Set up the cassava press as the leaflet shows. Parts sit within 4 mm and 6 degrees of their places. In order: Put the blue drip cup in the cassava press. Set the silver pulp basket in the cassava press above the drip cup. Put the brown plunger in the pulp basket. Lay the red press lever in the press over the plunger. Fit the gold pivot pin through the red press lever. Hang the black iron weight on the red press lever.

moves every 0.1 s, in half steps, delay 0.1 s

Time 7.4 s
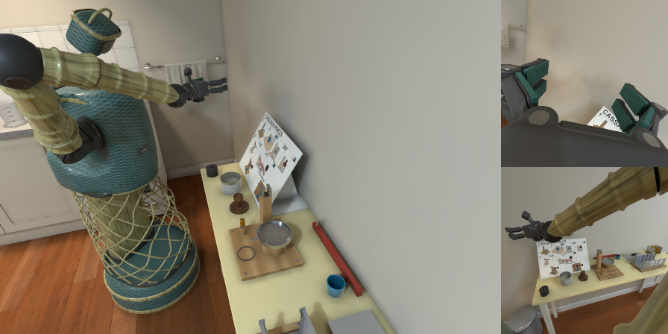C533 R455587552551508586586491449112e366530413

hold
R502500499
R511500494
R528498487498504501500
R546498478497506502500
R564498469495508504500e516528481
R581500455495510506500e520538473
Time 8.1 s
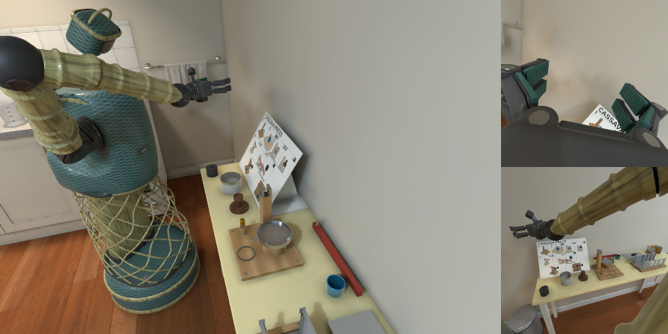C533 R461586549553509584585491448112e367532412

R598502437496512508500e520540473
R610504423493516508500e521542472
R622512406492520509500e521546472
R630522383492524513500
R634530362492528516500
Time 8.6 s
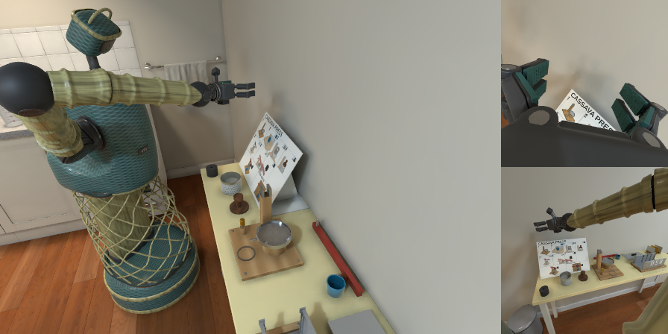C533 R489588530563518576578493437112e373545403

R635538342490532517500
R631552325490534520500e516550475
R622566309490536523500e515556474
R609578292491540524500e512554476
R590586283491542524500e508552477
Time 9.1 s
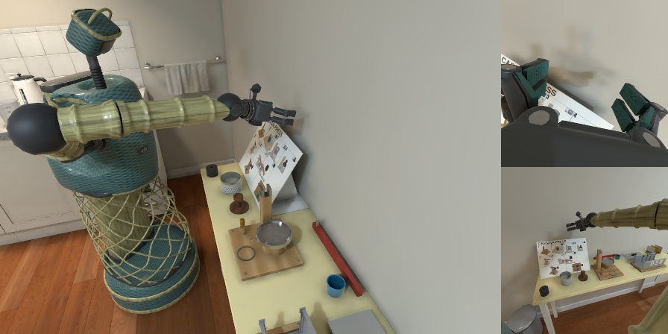C533 R525601485576537553557499418112e379565393

R571592280490544527500e507552480
R549598281492544529500e506552481
R531600290493542528500e501552482
R513596303494538525500e501546484
R497588322492536523500e499542486
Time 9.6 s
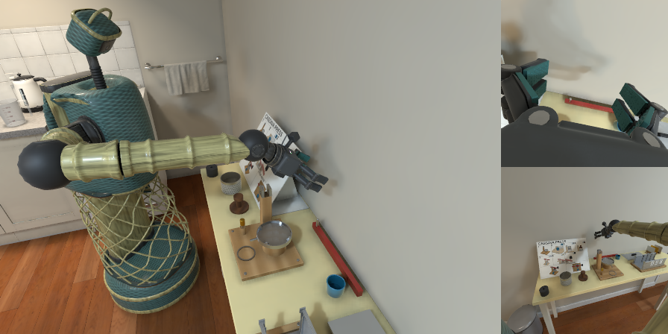C533 R542627425578560520522504403112e381583385

R487578345494534522500e498540487
R482568372494528519500e500534490
R479556398495522516500e500526493
R482540426497518512500e499518496
R488524454498512507500
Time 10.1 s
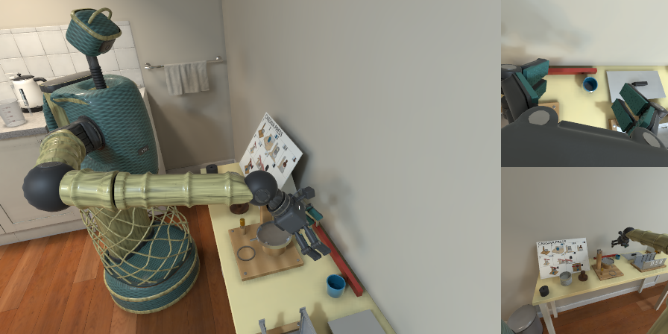C533 R538648385567574497494501400112e380595382

R494508482
hold
hold
hold
hold
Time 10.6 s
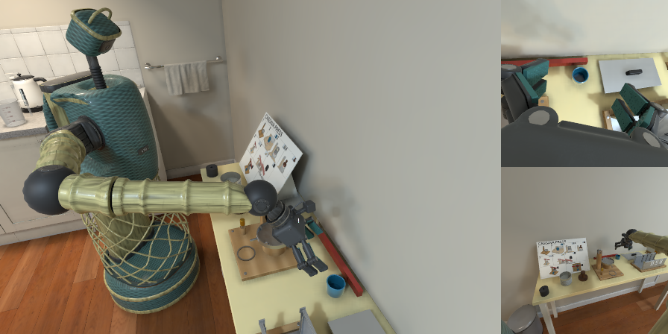C533 R537651379564576493489500401112e380596381

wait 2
R500498503
hold
R501498502
R501498502
hold
R501502502500500500462
R510516500500502500500
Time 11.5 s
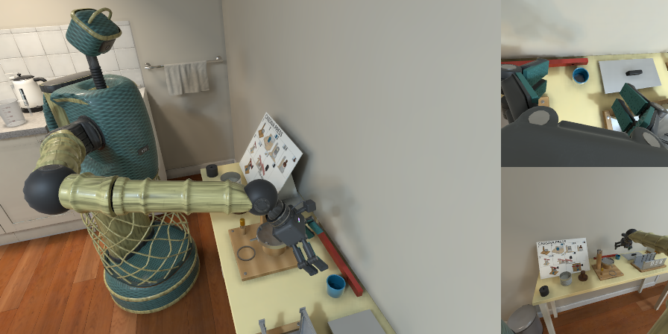C533 R537651379564576493489500401112e380596381

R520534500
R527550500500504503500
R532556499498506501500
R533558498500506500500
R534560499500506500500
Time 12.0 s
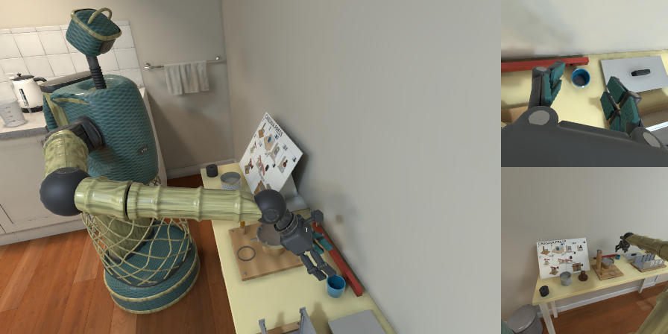C533 R543661378563577491486500401074e387600385

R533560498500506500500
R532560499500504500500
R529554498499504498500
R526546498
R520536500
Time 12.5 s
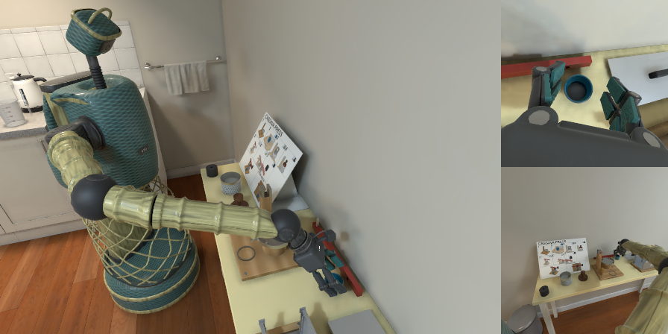C533 R552678377563577489482500402074e398610391

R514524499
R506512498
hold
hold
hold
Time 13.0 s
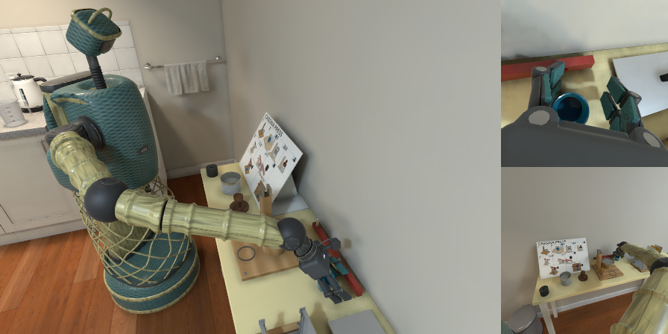C533 R555684377563577488481500402074e402614393

hold
R490480503
R479458506
R468440507
R464438509501502502500
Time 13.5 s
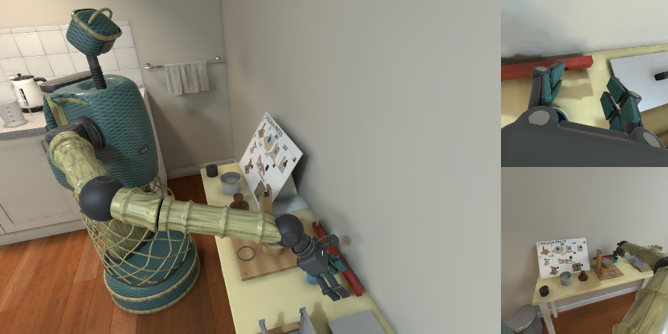C533 R553679377563577488481500402074e399611392

R468454514501512502500
R472476519500520500500
R475488524500526500500
R480496523500528500500
R491514514498522501500
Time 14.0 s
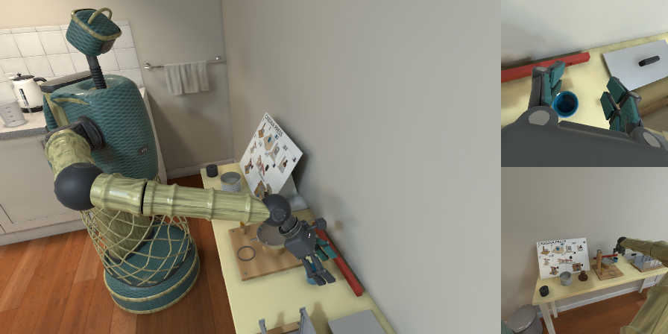C533 R544669381561577479468500405074e392598388

R505534504500514503500
R520550493501508502500
R526556488
R523544490
R515530494
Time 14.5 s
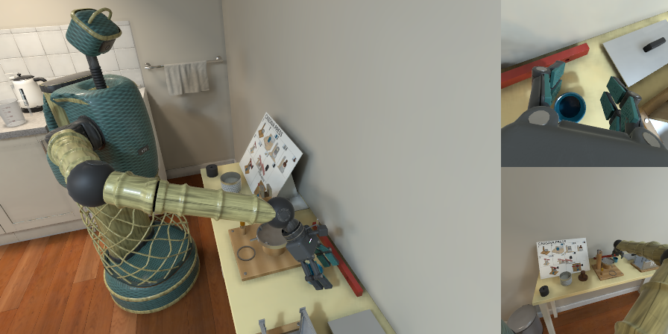C533 R546679382557577472456500410074e398601392

R508514497
hold
hold
hold
R492482506
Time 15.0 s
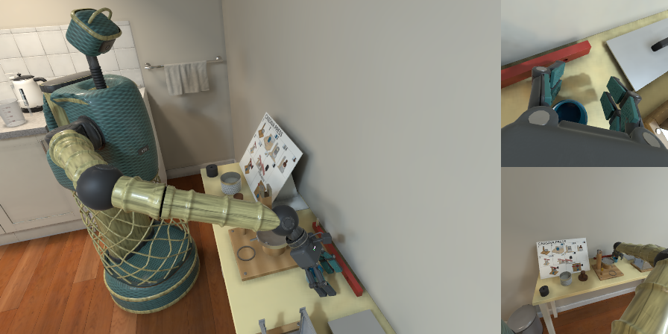C533 R548683380557577472456500410074e400604394

R483464510
R472444513
R469440516
R474454515500492500500
R480474513501484502500
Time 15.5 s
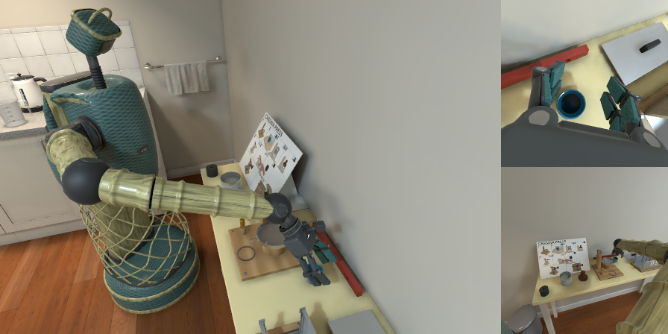C533 R543673383558577472456500410074e395596391

R480488510501476502500
R481492512500470500500
R478496511499468498500
R480498513500466500500
R481500512500468500500
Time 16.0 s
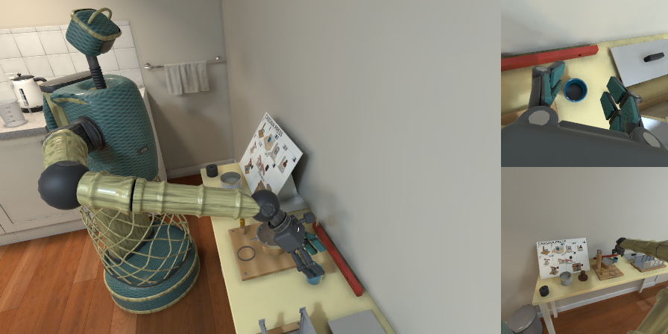C533 R537669386563577485478499402074e385596384

R487504510502474499500
R503522508502482499500
R517540502500490500500
R525552504
R527550502
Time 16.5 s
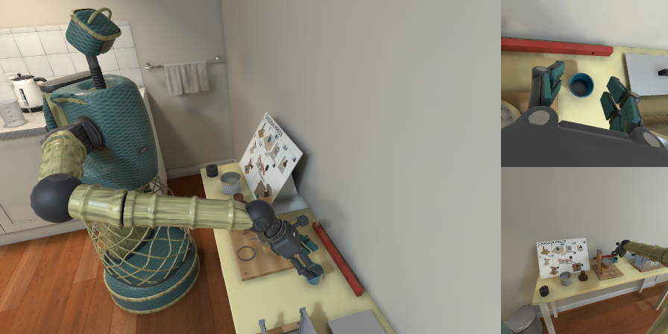C533 R536674389564577499499500400074e383603381

R521540502
R516526501
R508514501
hold
R498498501500500500500
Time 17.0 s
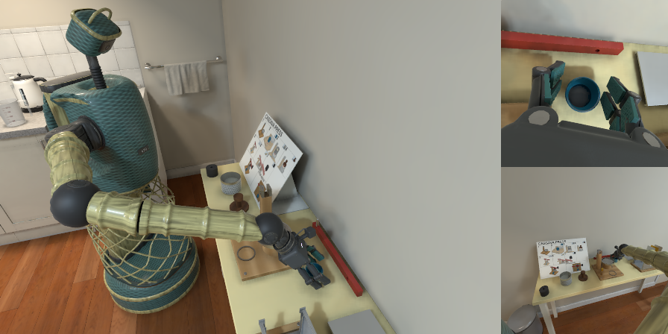C533 R541683389564577500500500400074e388609384

hold
R501500502500500500474
R501500502
hold
hold
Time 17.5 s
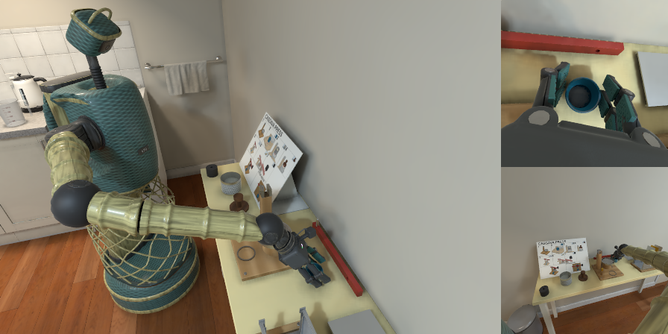C533 R542683389564577500500500400051e388609384

hold
R500498500500500500496
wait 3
R500478503
R497454502
R485432504
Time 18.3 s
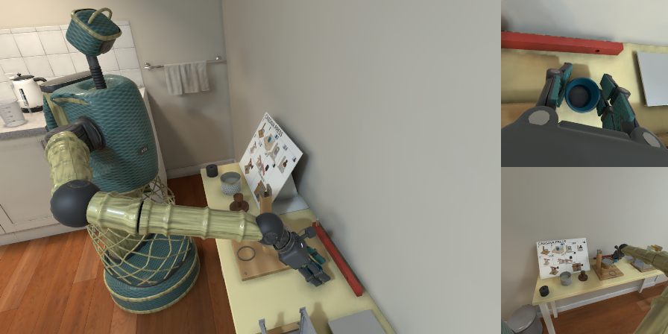C533 R542682389564577500500500400051e388608384

R471422504
R446426505e445462473
R426440508
R413452510
R406458515501502502500
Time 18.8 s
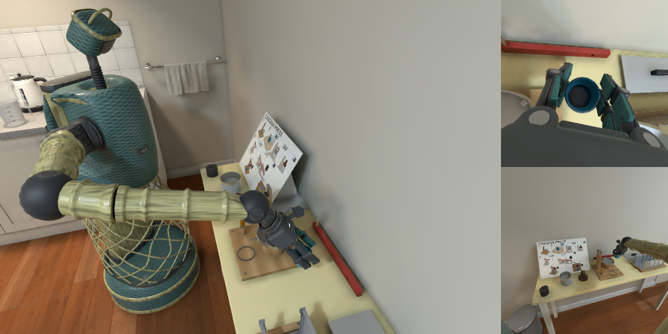C533 R530663390565576499499500400051e375598379

R403470520
R402482523
R402500523
R403514527
R408530534e427514479
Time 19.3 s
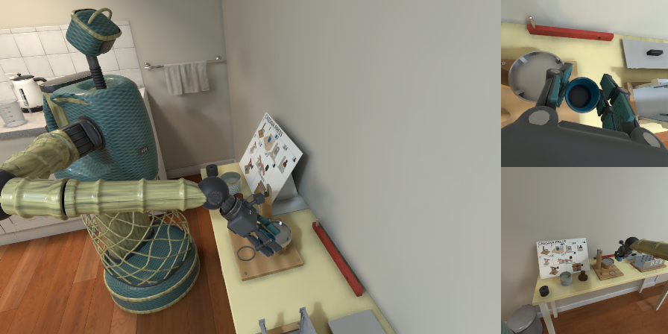C533 R504657395565576499498500400051e351591371

R419542538e442524483
R437556542
R455562541
R472554533
R487540522
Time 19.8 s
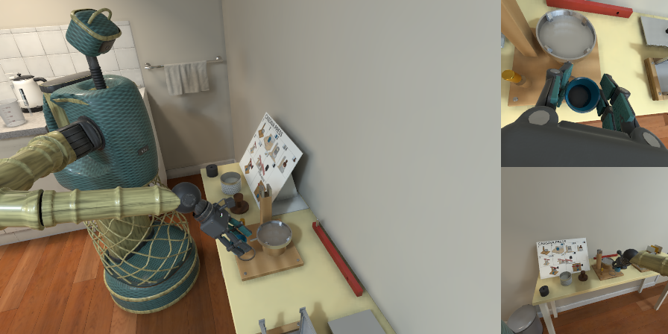C533 R484669406564577499498500400051e337596366

R494520512
hold
R500498503
hold
R504500502
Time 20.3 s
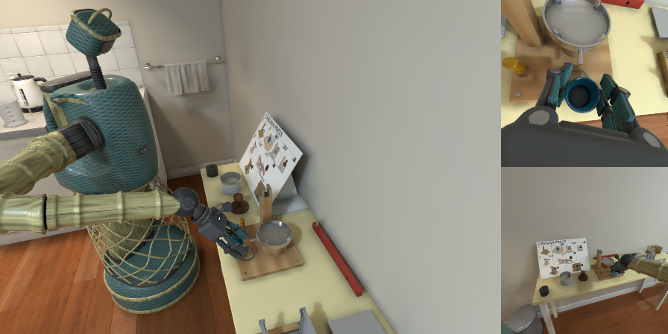C533 R482674409564577499498500400051e338598366

R518506507
R533514511
R537516513500502500500
R528512511
R515510506
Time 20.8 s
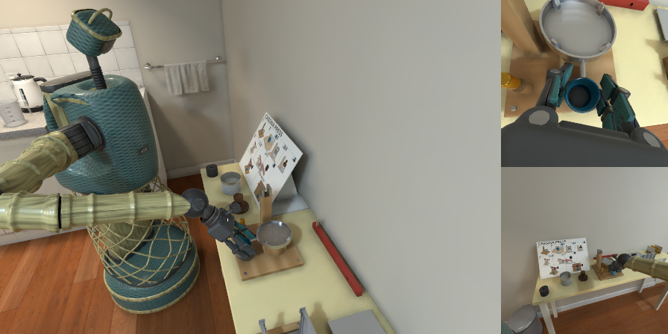C533 R489678411564577499498500400051e344598367

R504514502
hold
hold
R498500501
hold
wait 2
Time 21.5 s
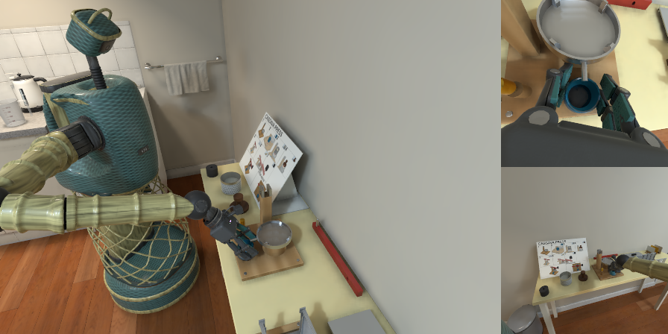C533 R490680411564577499498500400051e347599368

R501500502500500500519
hold
hold
hold
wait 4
R481488502
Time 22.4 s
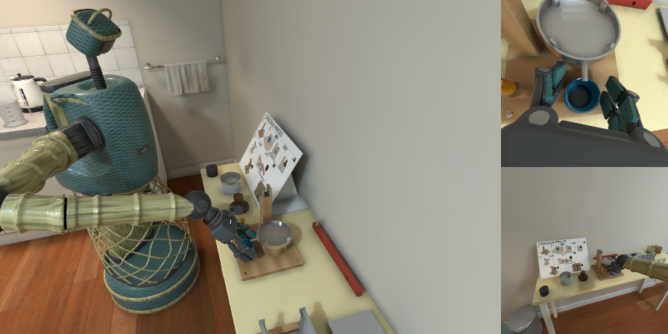C533 R490680411564577499497500400070e347599368

R462474503
R447462509
R444458525e446494491
R453468555500498503500e476492498
R468478581501496504509e509484506
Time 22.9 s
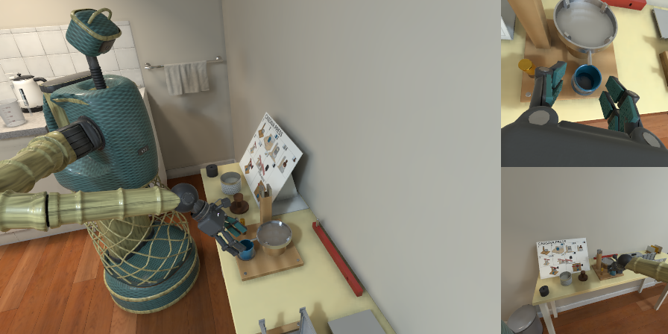C533 R479673414564576499497500400070e337597366

R480486597499496506500e532482509
R484490602499496506517
R486492605501496504500
R486492605501496504508
R486492605501496504500
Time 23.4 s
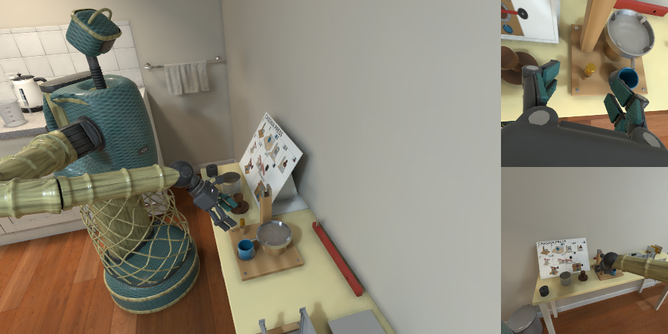C533 R473668439561579500501500400087e345592369

R485492604501496504509
R485492604501496504500e568482527
R486492605501496504509e574484532
R485492604499494506500e575478537
R485490604
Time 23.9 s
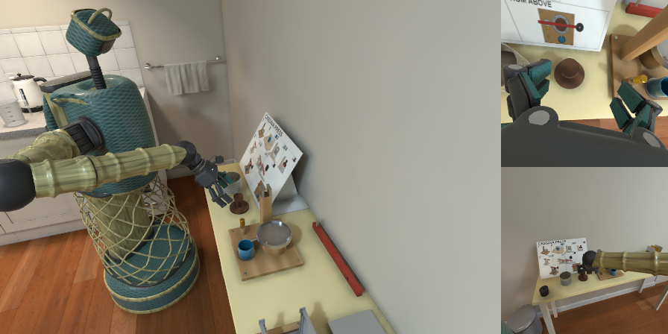C533 R469666468558581502504500400111e363586376

R485492604501496504500
R485492604501496504500
R487492597501496504500
R489494588501496504500
R490496567500496503500e551494539
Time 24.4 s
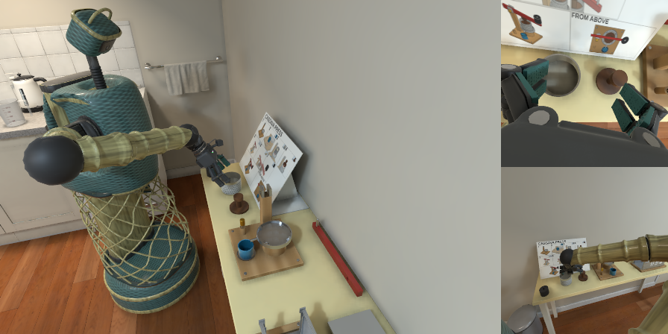C533 R465664496555584504507500400112e385579390

R492496546e534498525
R495498524
hold
hold
hold
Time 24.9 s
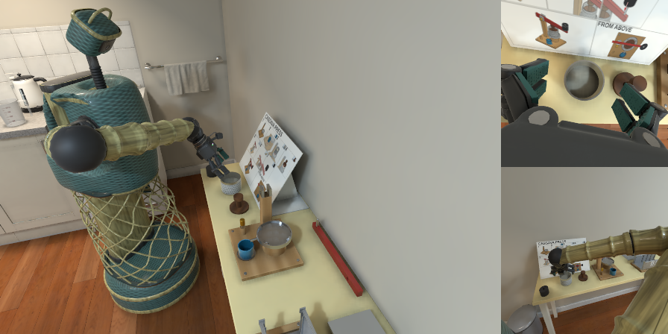C533 R463663507554584505509500400112e394578396

hold
hold
hold
R500500497
hold
R500500500
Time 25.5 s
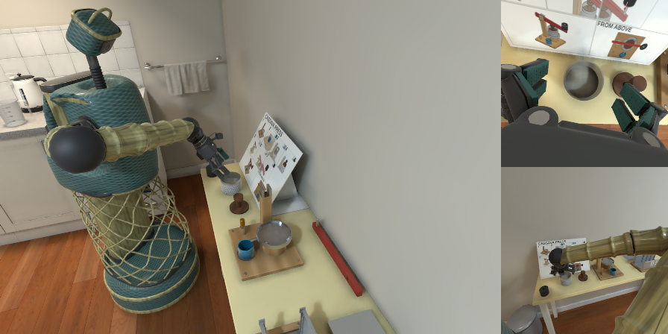C533 R463664506554584505509500400112e393578396

hold
R501502502
R507514500
R514528499
R523544500
R528552501
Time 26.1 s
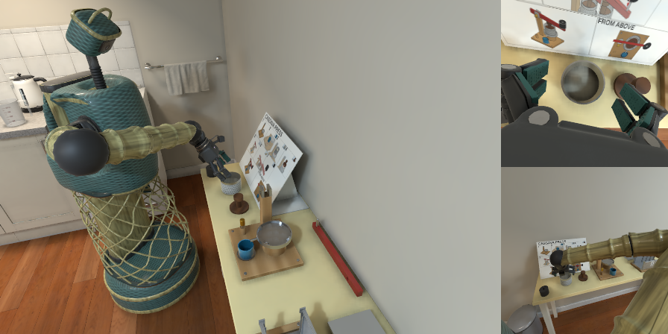C533 R465668506554584505509500400112e395580396

R526550501
R521542502501500502500
R517532502
R511526502
R506514501
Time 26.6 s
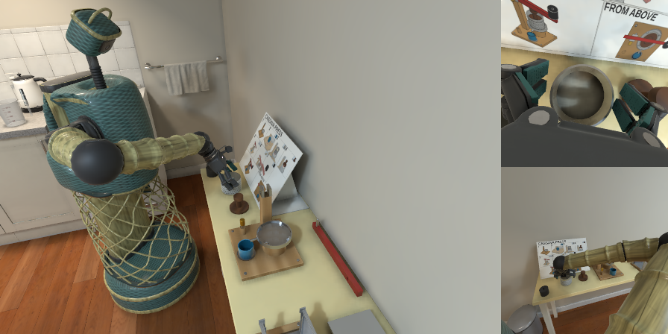C533 R471680506553585505509500400112e401588398

hold
hold
hold
hold
R500500500500500500460
R500500500500500500460
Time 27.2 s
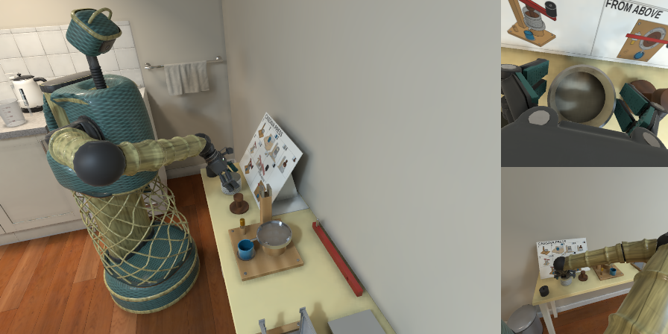C533 R472681506553585505509500400112e402589398

R500500500500500500460
R500500500500500500470
hold
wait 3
R500478500
R502454499
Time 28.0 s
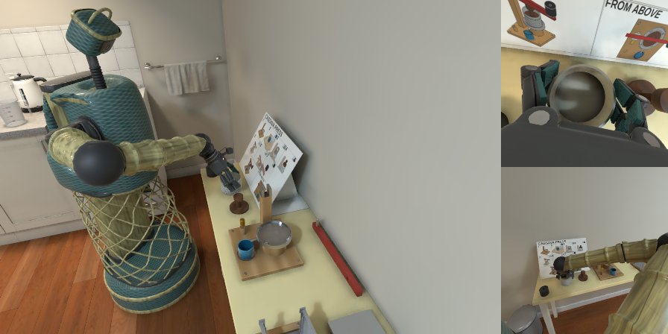C533 R472681506553585505509500400089e402589398

R504432485e468460487
R505422466e451460474
R511430437500498500500
R514448415
R516462404500496500500
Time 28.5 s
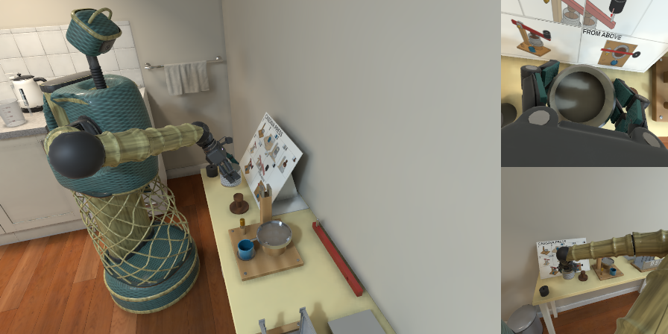C533 R473664498553585505510500400089e391580393

R518466400500496500500
R519472398500494500500
R519476398499494498500e426516458
R519482398499492498500
R518486397498492501500
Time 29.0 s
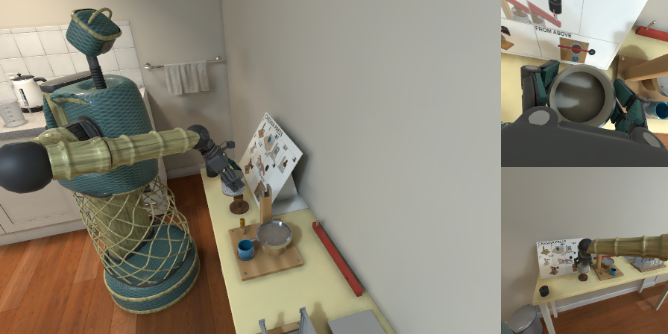C533 R478656471553584509515501401089e368580380

R518488397498490501500
R518492397499490498500
R521494397499490498500e455532476
R524494398500490500500
R530496400500492500500
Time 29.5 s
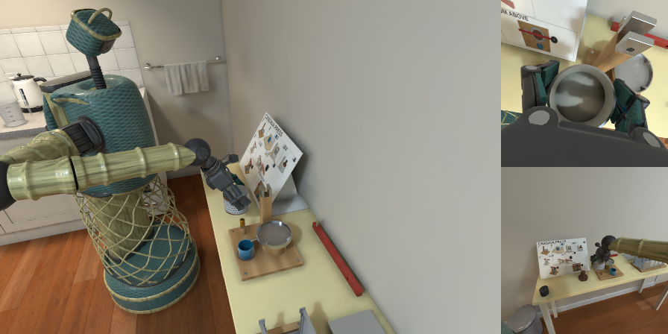C533 R483654442552584513525500403089e352587372

R538496404499494498500
R549496419
R557498435497502500500
R553500461497506500500
R542498486499506498500
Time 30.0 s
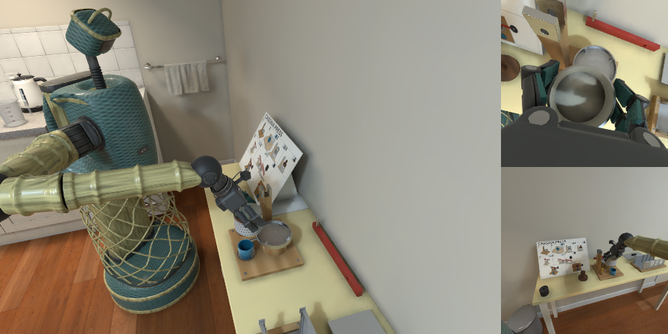C533 R495653417551584516529501404089e352592371

R523496498499504498500
hold
hold
hold
R500498503
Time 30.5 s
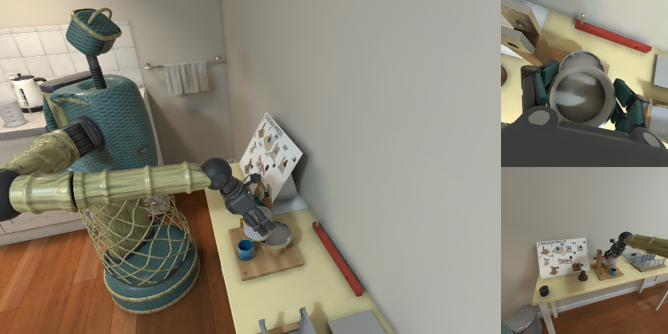C533 R501653415552584514526500404089e357592372

hold
R500498503
R500498503
hold
R500496503
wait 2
R518502507
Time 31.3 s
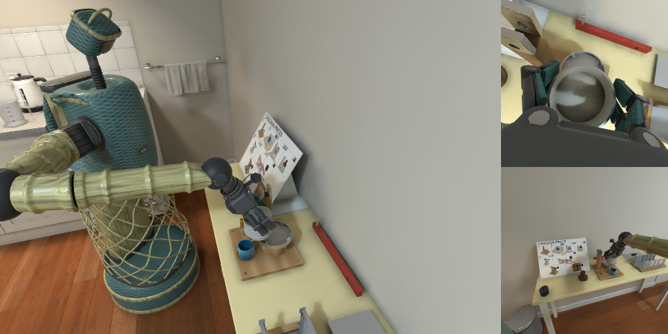C533 R501653415552584514526500404089e357591372

R536508511501500502500
R546512515501502502500
R546510515
R537506513
R525506506
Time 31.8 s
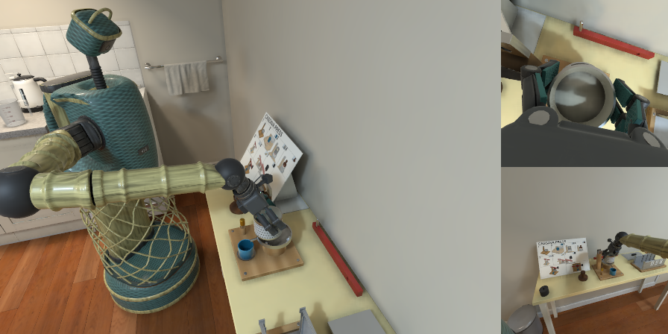C533 R510656418551585514526501403089e366592376

R512512503
R503516500
R498520501
R500520503
R500512503
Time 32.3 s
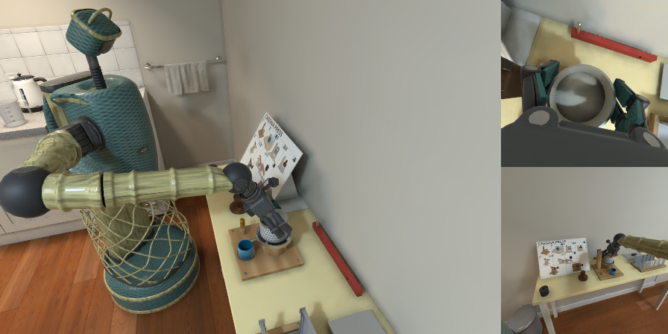C533 R514661418552584514526501403089e370594377

hold
hold
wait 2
R499498498
hold
hold
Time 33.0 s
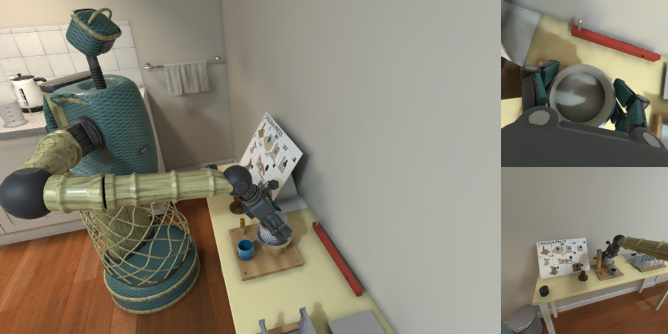C533 R514662418552584514526501403089e370594377

hold
R501500502500500500513
hold
hold
hold
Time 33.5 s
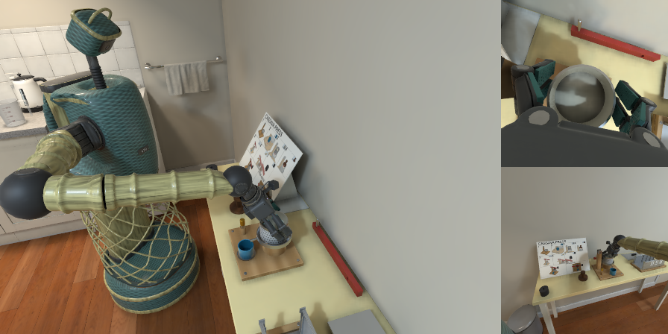C533 R514662418552584514526501403102e370595377

hold
hold
R482492496
R461484491e464498485
R440474487500502500500e443496477
R430470493500504500500
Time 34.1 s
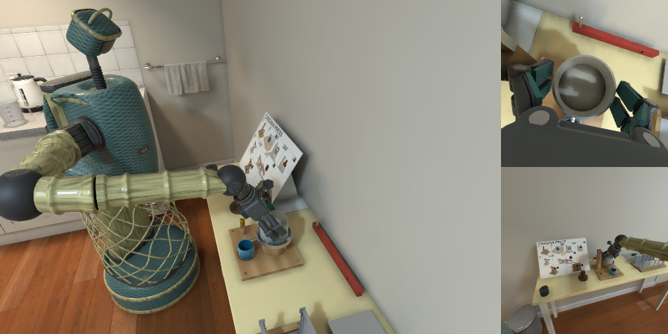C533 R508660417552584514525501403102e366594375

R428474514500512500500
R429482538500518500488
R435488561500518503500
R442494576500516503480
R452500586500510500500e503482508
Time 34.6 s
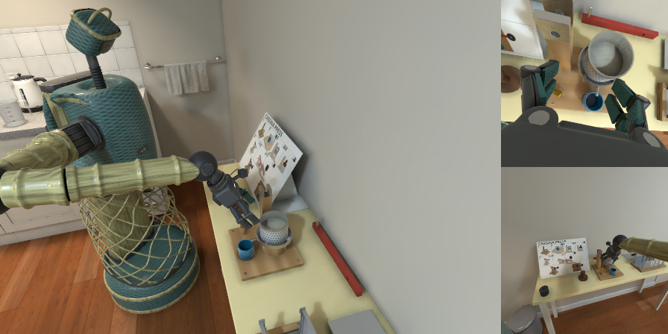C533 R489655426554584507512500401087e351588371

R462504593500506500486e513486508
R468506594500506500500e531488514
R470510597500508500500
R472510596501512502500
R473510595501516502500
